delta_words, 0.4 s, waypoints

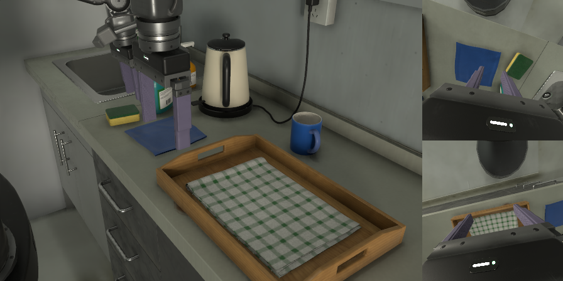R -82 343 654, 0 100 0, -56 0 83, 110. L -218 468 1109, 7 100 5, -61 0 79, 47. Camera 599, 0 49 87, 100 1 0

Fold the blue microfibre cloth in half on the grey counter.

R right 0 L right 35 down 57 away 40 ccw 1 close 7
